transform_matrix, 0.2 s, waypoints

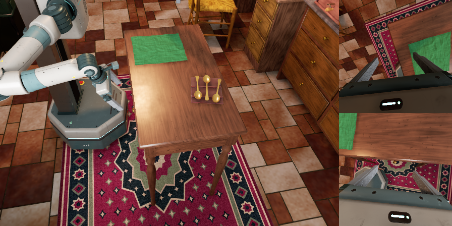R 355 -515 218, 32 28 -91, 14 -96 -25, 128. L 650 193 336, 0 0 -100, 0 -100 0, 128. Base. Camera 547 -1385 1122, 3 64 -76, 100 -2 2
right matrix: 0.939 0.136 0.317 0.355 0.045 -0.959 0.278 -0.515 0.342 -0.247 -0.907 0.218; gripper: 0.128
left matrix: 1.000 0.001 -0.002 0.650 0.001 -1.000 0.001 0.193 -0.002 -0.001 -1.000 0.336; gripper: 0.128
base: 0.000 0.000 0.000

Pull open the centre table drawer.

right matrix: 0.941 0.151 0.303 0.350 0.062 -0.957 0.283 -0.511 0.333 -0.247 -0.910 0.215
left matrix: 1.000 0.001 -0.001 0.650 0.001 -1.000 0.001 0.193 -0.001 -0.001 -1.000 0.336
